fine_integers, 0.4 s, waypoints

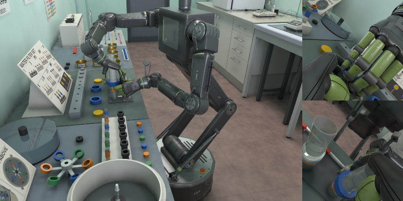R 410 -36 889, -1 1 -100, -100 4 1, 67, tips 15 6 125, 21 88 126, 4 88 126, -12 88 121, -28 90 109. L 407 -36 859, 62 -75 -22, -77 -64 0, 29, tips 14 -18 124, 15 -78 125, 6 -45 62, -10 -43 56, -22 -42 51. Base. Camera 747 1131 1409, -38 -80 -47, -90 43 1
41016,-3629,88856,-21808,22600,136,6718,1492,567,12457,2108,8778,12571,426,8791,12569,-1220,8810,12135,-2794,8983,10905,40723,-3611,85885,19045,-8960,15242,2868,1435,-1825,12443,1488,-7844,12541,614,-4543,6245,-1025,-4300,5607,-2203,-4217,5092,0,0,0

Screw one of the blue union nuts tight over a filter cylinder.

40969,-3737,88913,-28783,12636,-149,6765,1467,537,12459,2111,8794,12570,427,8809,12571,-1219,8830,12135,-2784,8945,10910,40693,-3563,85936,19039,-8968,15241,1369,1681,-3622,12080,1684,-6022,12237,617,-4469,6322,-1059,-4252,5569,-2166,-4214,5087,-18,-9,1
